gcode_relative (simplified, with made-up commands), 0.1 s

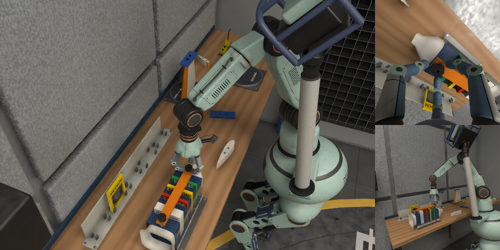R 277 335 173, -2 0 -100, -13 99 0, 40, tips 0 -28 147, 24 14 146, -24 14 146. Base. Camera -34 1083 1148, 28 -67 -69, -92 -39 0

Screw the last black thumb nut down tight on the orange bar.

G91 G1 X0.0 Y0.0 Z0.0 A0.0 B-0.5 C10.9 S40.1
